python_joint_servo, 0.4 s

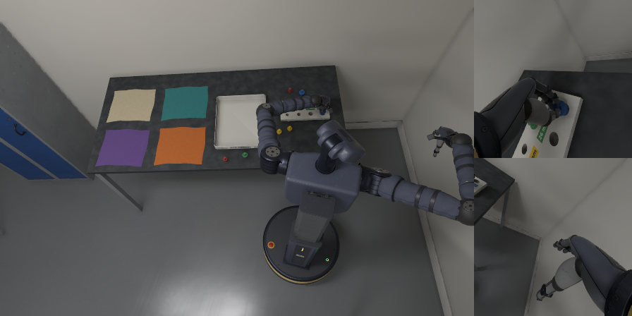R joints 43 124 -44 121 109 -45 7, 374 -483 336, 0 0 -100, 100 0 0, 96, tips 15 -12 123, 21 106 124, 4 106 125, -13 107 122, -28 104 102. L joints 74 22 -96 74 52 -43 41, 657 45 67, 4 2 -100, -89 45 -3, 5, tips 15 -36 124, 24 -57 125, 6 -53 125, -10 -43 56, -22 -42 51. Torso joints 780. Base. Camera -574 76 1734, 42 21 -88, 27 -96 -9
right.servo_j([0.755, 2.170, -0.769, 2.104, 1.910, -0.783, 0.114])
right.gripper.move(0.096)
right.move_thumb(0.015, -0.012, 0.123)
right.move_index(0.021, 0.106, 0.124)
right.move_middle(0.004, 0.106, 0.125)
right.move_ring(-0.013, 0.107, 0.122)
right.move_little(-0.028, 0.104, 0.102)
left.servo_j([1.298, 0.389, -1.675, 1.292, 0.911, -0.751, 0.713])
left.gripper.move(0.005)
left.move_thumb(0.015, -0.036, 0.124)
left.move_index(0.024, -0.057, 0.125)
left.move_middle(0.006, -0.053, 0.125)
left.move_ring(-0.010, -0.043, 0.056)
left.move_little(-0.022, -0.042, 0.051)
torso.move(0.780)
base.move(0.000, 0.000, 0.000)

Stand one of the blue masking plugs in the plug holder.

right.servo_j([0.755, 2.170, -0.771, 2.104, 1.908, -0.781, 0.115])
left.servo_j([1.288, 0.378, -1.697, 1.268, 0.903, -0.722, 0.724])
left.gripper.move(0.000)
left.move_thumb(0.016, -0.045, 0.121)
left.move_index(0.022, -0.051, 0.122)
left.move_middle(0.006, -0.049, 0.123)
left.move_ring(-0.011, -0.042, 0.056)
left.move_little(-0.021, -0.041, 0.051)
torso.move(0.781)
